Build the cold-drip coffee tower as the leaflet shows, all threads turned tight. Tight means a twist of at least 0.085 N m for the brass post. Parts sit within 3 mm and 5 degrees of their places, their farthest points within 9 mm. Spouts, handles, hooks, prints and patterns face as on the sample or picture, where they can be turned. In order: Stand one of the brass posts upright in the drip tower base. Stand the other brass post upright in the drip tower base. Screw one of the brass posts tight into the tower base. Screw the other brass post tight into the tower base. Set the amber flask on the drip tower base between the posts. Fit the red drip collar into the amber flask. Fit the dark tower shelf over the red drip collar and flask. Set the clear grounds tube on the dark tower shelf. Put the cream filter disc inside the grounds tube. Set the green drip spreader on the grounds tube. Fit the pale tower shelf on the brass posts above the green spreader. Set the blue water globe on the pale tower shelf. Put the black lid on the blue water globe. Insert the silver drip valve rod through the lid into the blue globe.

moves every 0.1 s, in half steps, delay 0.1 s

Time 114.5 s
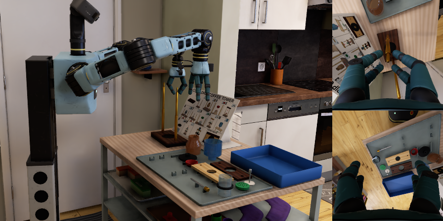C514 R535574628500600499484501599112t519434631i519566631m481566631r481434631e478531577 L518596766500600501402500481019t519518631i519483631m481483631r481517631e443546779

L495424496
L484434491
L468452481
L441478467e461490522
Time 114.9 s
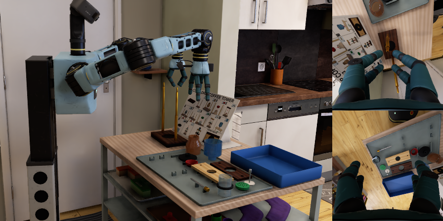C514 R535574628500600499484501599112t519434631i519566631m481566631r481434631e478531577 L518585766500600501402500481019t519518631i519482631m481483631r481517631e443542778

L417502455e443498534
L408526450
L412542451
L429548462
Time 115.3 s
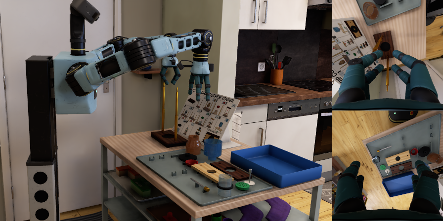C514 R535574628500600500484500599112t519434631i519566631m481566631r481434631e478531577 L507584760501600501402501481019t519518631i519482631m481483631r481517631e434542783

L450544472
L471530484
hold
hold
